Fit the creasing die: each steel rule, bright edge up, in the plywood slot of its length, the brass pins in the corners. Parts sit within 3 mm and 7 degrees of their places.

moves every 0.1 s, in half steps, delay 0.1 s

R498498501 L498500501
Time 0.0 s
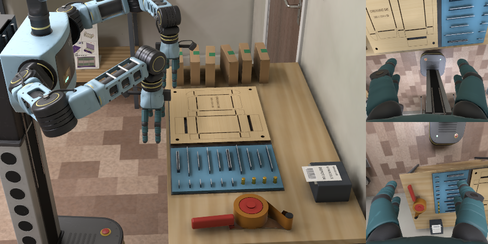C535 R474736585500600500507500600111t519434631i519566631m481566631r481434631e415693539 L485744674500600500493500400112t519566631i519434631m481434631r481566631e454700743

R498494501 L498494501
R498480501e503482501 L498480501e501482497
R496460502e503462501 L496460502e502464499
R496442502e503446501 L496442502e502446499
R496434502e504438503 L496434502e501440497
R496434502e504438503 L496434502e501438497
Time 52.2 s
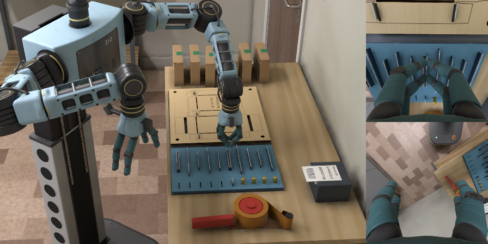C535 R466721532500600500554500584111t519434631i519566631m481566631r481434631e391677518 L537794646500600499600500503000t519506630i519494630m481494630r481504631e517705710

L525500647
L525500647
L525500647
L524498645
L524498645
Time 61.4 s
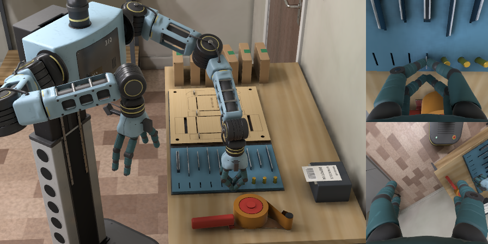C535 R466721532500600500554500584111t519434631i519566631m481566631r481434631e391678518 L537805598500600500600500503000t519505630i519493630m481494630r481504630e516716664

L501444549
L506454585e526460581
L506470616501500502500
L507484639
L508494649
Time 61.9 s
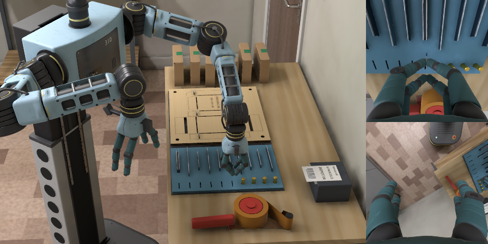C535 R466721532500600501554500584111t519434631i519566631m481566631r481434631e391677518 L538795609501600500600499503000t519505630i519493631m481494630r481504630e521709677

L507498652
L508500654
L507500652
L509500651
L509500651
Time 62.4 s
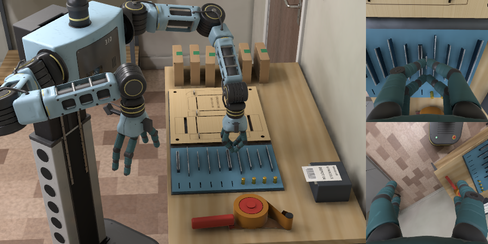C535 R466721532500600500554500584111t519434631i519566631m481566631r481434631e391677518 L539794635500600500600500504000t519505630i519493631m481494630r481504630e519705704

L507500652
L506500650
L508500649
L508500649
L508500649
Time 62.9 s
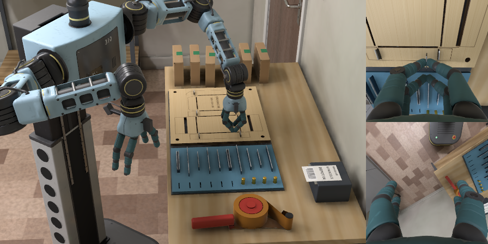C535 R466721532500600500554500584111t519434631i519566631m481566631r481434631e391677518 L542795668500600500600500503000t519505630i519493631m481494630r481504630e508702726

L508498649
L508498649
L508498649
L508498649
L507498647e445492533
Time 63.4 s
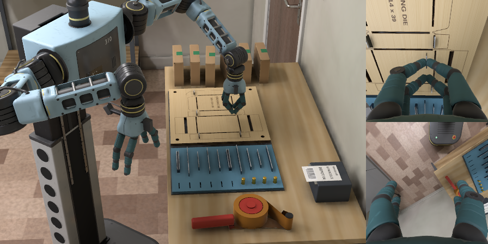C535 R466721532500600500554500584111t519434631i519566631m481566631r481434631e391677518 L544795699500600500600500503000t519505630i519493631m481494630r481504630e494698740

L508498649e451494528
L507500647e461500520
L508500645
L507504630
L506510607
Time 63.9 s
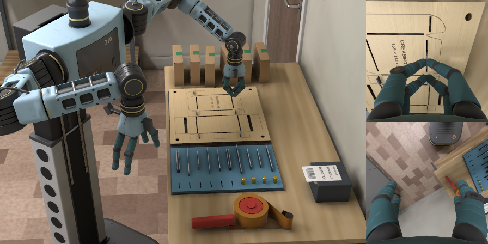C535 R466720532500600500554500584111t519434631i519566631m481566631r481434631e391677518 L546795726500600500600500503000t519505630i519493631m481494630r481504630e485697746

L502518569
L501522536
L498522514
L497518504t500485492i500525485
hold
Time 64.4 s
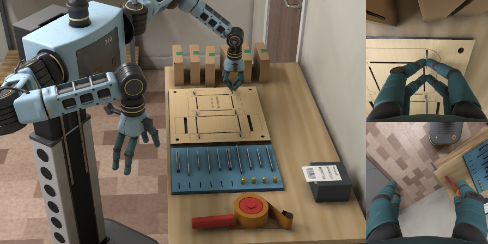C535 R466721532500600500554500584111t519434631i519566631m481566631r481434631e391677518 L547799743499600500600501504000t519505630i519493631m481494630r481504630e486697745

L497504499
hold
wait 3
L496498497
hold
L496498497
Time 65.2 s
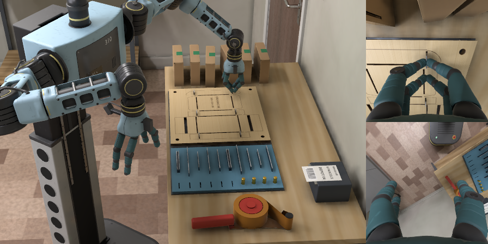C535 R466721532500600500554500584111t519434631i519566631m481566631r481434631e391677518 L547800743500600500600500503000t519505630i519493631m481494630r481504630e487698745

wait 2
L499502498
L498504496
L497508499
L497510499
L497512499
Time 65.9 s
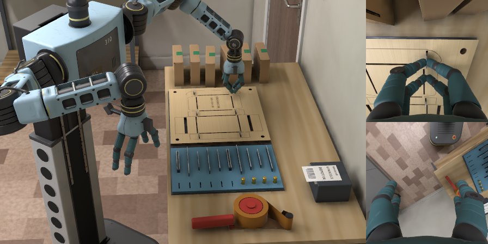C535 R466721532500600500554500584111t519434631i519566631m481566631r481434631e391677518 L547801742500600500600500504000t519505630i519493630m481494630r481504630e487698745

L497512499
L497512499
L497512499
L497508499
hold
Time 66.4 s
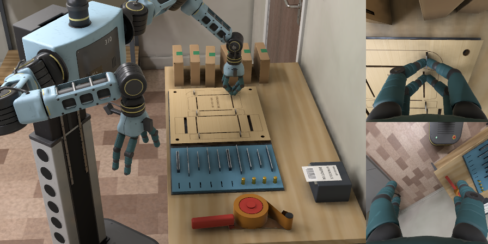C535 R466721532500600500554500584111t519434631i519566631m481566631r481434631e391677518 L547804742500600500600500503000t519505630i519493630m481494630r481504630e489698744

hold
hold
L497500499t500489495i500519489m500518490r500482490
L497502499t500496498i500507497m500506497r500494497
Lt500501500i500499500m500499500r500501500
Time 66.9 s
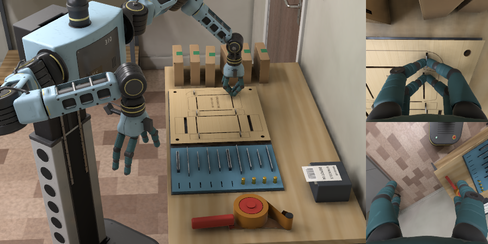C535 R466720532500600500554500584111t519434631i519566631m481566631r481434631e391677518 L547804742500600500600500503000t519505630i519493630m481494630r481504630e490699743

L497498499t500503500i500497500m500497500r500503500
L497482499t500505500i500495500m500495500r500505500
L495468494t500512500i500489500m500491500r500510500
L483460473i500491500m500491500r500510500
L468460442t500507500i500495500
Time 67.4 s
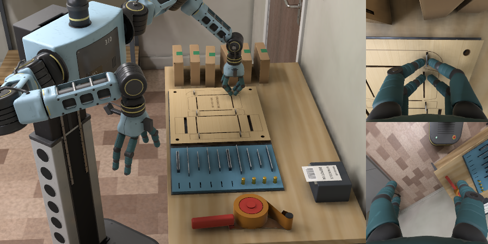C535 R466721532500600500554500584111t519434631i519566631m481566631r481434631e391677518 L547804742500600500600500503004t519510631i519489631m481490631r481509631e488698744

L454470411t500502500e462492518
L444480392e469496514
L437490379
L434496374
L432498373
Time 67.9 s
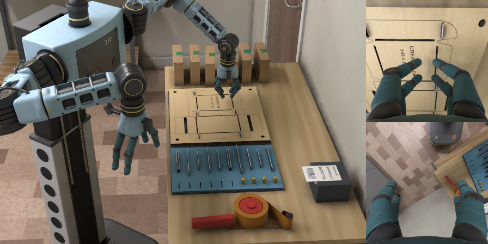C535 R466720532500600500554500584111t519434631i519566631m481566631r481434631e391677518 L539797726500600501600500503020t519518631i519482631m481482631r481517631e482696748

L432498373
L432498373
L432500373
L432500373
L432500373
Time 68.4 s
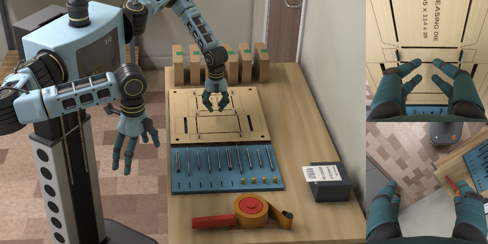C535 R466721532500600500554500584111t519434631i519566631m481566631r481434631e391677518 L527797703500600501600500503020t519518631i519482631m481482631r481518631e485696746

L433498375
L433498375
L433498375
L432498373e585528420
L432498373e586528406
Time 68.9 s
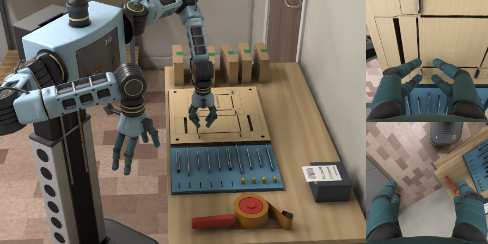C535 R466721532500600500554500584111t519434631i519566631m481566631r481434631e391677518 L512797675500600501600500503020t519518631i519482631m481482631r481518631e498701737

L434498374e583530391
L434498377e574532383
L434500377e563538375
L436500382e551536372
L441502391
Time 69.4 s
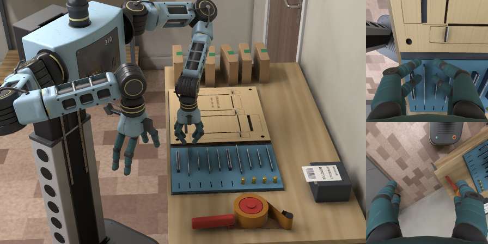C535 R466721532500600500554500584111t519434631i519566631m481566631r481434631e391677518 L499797649500600501600500503020t519518631i519482631m481482631r481518631e514707715

L452506417
L466512443
L480516470
L492516489
L496512497
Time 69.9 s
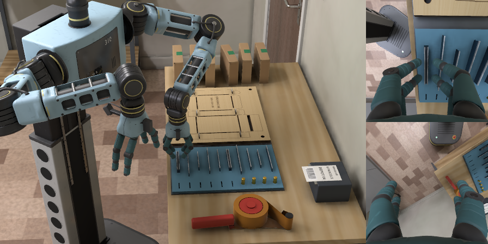C535 R466721532500600500554500584111t519434631i519566631m481566631r481434631e391677518 L490799633500600501600500504020t519518631i519482631m481482631r481518631e519714697

hold
hold
hold
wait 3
L500500504
hold
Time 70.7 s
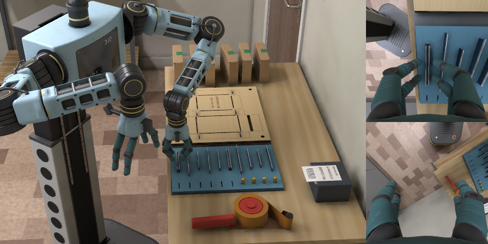C535 R466721532500600500554500584111t519434631i519566631m481566631r481434631e391677518 L490801632500600500600500503020t519518631i519482631m481482631r481518631e519715696

hold
hold
hold
L499506503
L499514503t500496500i500505500m500504500r500496500
L499520503
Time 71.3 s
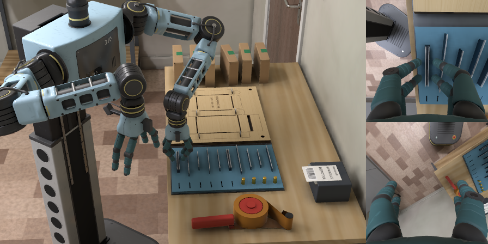C535 R466721532500600500554500584111t519434631i519566631m481566631r481434631e391677518 L490801633500600500600500504020t519518631i519482631m481482631r481518631e519715696

L499520503t500496500r500496500
L498516501t500496500i500505500m500504500r500496500
L498512501t500496500i500505500m500504500r500496500
Lt500496500m500504500r500496500
Lt500496500i500499500m500504500r500496500
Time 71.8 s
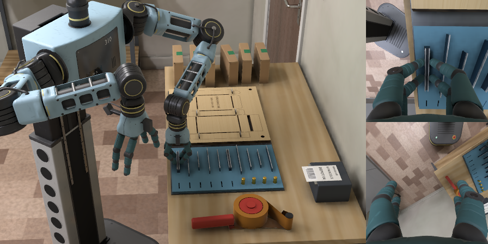C535 R466721532500600500554500584111t519434631i519566631m481566631r481434631e391677518 L490805633500600500600500504007t519512631i519489631m481488631r481512631e518716696

Lt500497499i500506498m500505498r500495498
Lt500489494i500520490m500518491r500482491
Lt500482489i500531481m500529482r500472482
Lt500480488i500533478m500531480r500469480
Li500532479
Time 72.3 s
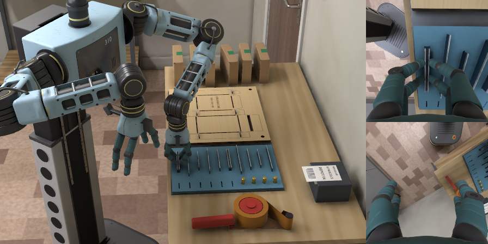C535 R466721532500600500554500584111t519434631i519566631m481566631r481434631e391677518 L490805633500600500600500503003t519509630i519490630m481490630r481509630e518717696

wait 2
L501494502
L501480502
L502464504
L509450518
L522446538e501458554
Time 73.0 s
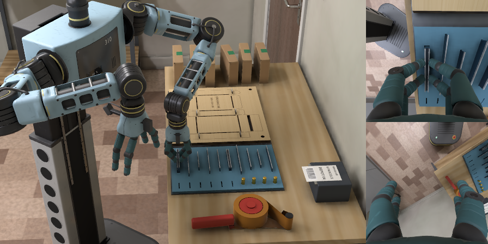C535 R466721532500600500554500584111t519434631i519566631m481566631r481434631e391677518 L491802633500600500600500503002t519509629i519491630m481490630r481509630e518715696

L538454573e487452588
L548470601e470454615
L549484624e449456637
L542494636e430462638
L526496642e413462636
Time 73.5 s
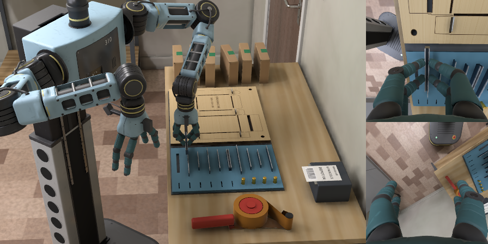C535 R466721532500600500554500584111t519434631i519566631m481566631r481434631e391677518 L498795647500600500600500503002t519509629i519491630m481490630r481509630e515707714

L512498645
L496500644
L484502642
L477506625
L474510602t499481490
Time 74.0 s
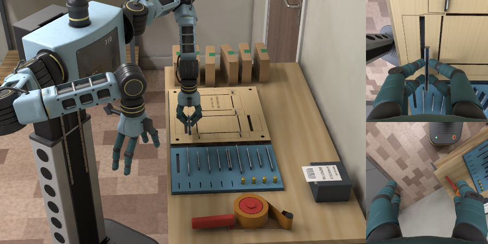C535 R466721532500600500554500584111t519434631i519566631m481566631r481434631e391677518 L500795678500600499600500503002t519509629i519491630m481490630r481509630e493699741

L480518565
L488522533
L495522512
L497518504
L498512501
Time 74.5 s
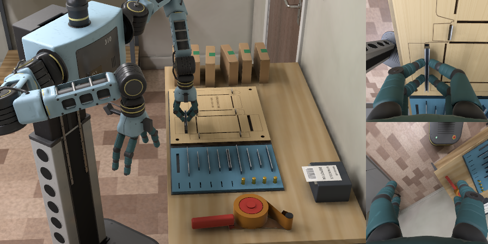C535 R466721532500600500554500584111t519434631i519566631m481566631r481434631e391677518 L498799689500600500600500503002t518509629i519491630m481490630r481509630e483696747

hold
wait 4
L498498501
L498500501
L498502501
L498506501500498500500t500482491m500530480
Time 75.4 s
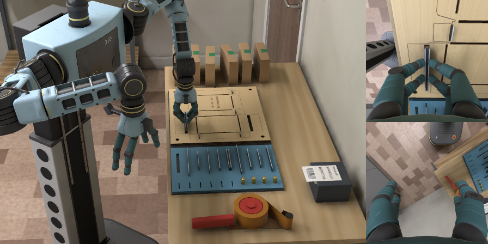C535 R466721532500600500554500584111t519434631i519566631m481566631r481434631e391677518 L498800689500600500600500503002t518509629i519491630m481490630r481509630e484696746

L498510501
L498512501
L498514501
L497514499
L496512500
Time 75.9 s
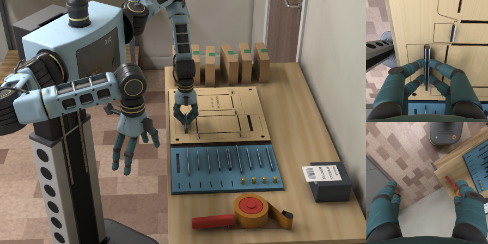C535 R466721532500600500554500584111t519434631i519566631m481566631r481434631e391677518 L498802689500600500600500504002t519510630i519491630m481490630r481509630e486697746

L498510501
hold
hold
L498500501
hold
hold
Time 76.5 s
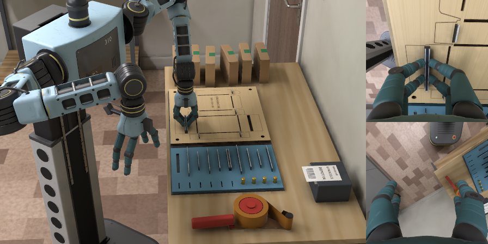C535 R466721532500600500554500584111t519434631i519566631m481566631r481434631e391677518 L498804689500600500600500504002t519510630i519491630m481490630r481509630e487698745

L498500501t500490496i500517491m500517492r500484492
L498502501t500501500i500501500m500499500r500499500
Lt500502500i500498500m500498500r500502500
L497498499t500504500i500496500m500496500r500504500
L497484499
L497470495t500499500i500500499m500501500r500500499
L500462473t500499500i500499500m500499500r500501500
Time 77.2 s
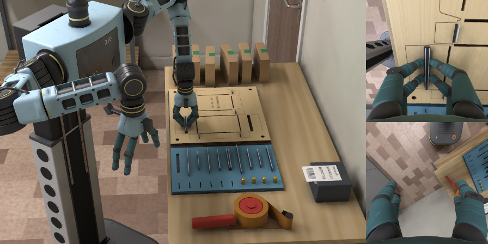C535 R466721532500600500554500584111t519434631i519566631m481566631r481434631e391677518 L498804689500600500600500504010t519514630i519487631m481487630r481513630e487698745

L501462445t500500501i500499500
L503470410t500502501i500498501r500502501
L504482385
L503492372
L503496368t500501500
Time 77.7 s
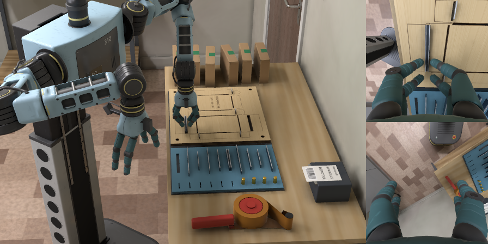C535 R466720532500600500554500584111t519434631i519566631m481566631r481434631e391677518 L498798677500600500600500504012t519514631i519486631m481486630r481514631e494700740

L502498366m500499501
L501498367497502499500
L500500374
L499502386
L499506415
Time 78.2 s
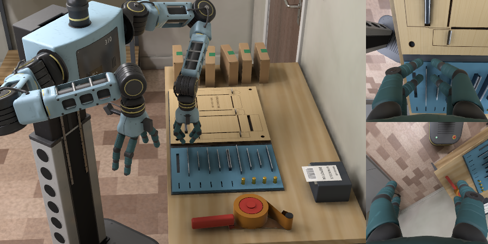C535 R466721532500600500554500584111t519434631i519566631m481566631r481434631e391677518 L499798651500600500600500504013t519515631i519485631m481485631r481515631e513708717

L500512444
L499516471
L499516489
hold
hold
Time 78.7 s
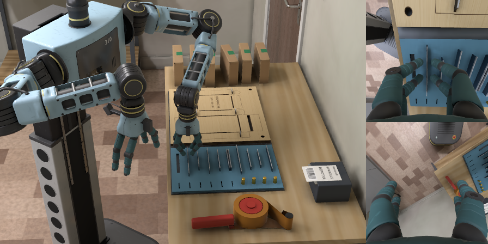C535 R466721532500600500554500584111t519434631i519566631m481566631r481434631e391677518 L499800639500600500600500504013t519515631i519485631m481485631r481515631e517713706

hold
hold
L498508501
L498516501t500495500i500506500m500506500r500495500
L498520501
L498520501t500495500i500506500m500506500r500495500
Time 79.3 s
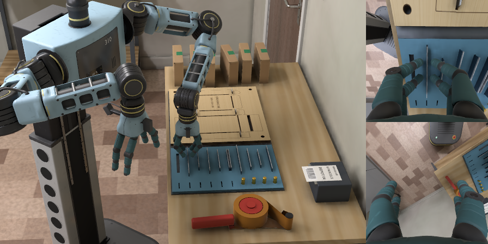C535 R466721532500600500554500584111t519434631i519566631m481566631r481434631e391677518 L499801639500600500600500503013t519515631i519485631m481485631r481515631e517713705

L501516502t500495500i500506500m500506500r500495500
L498512501t500495500i500506500m500506500r500495500
Lt500495500r500495500
L498504501t500497498i500506497m500506497r500495498
Lt500491495i500516491m500515491r500486492
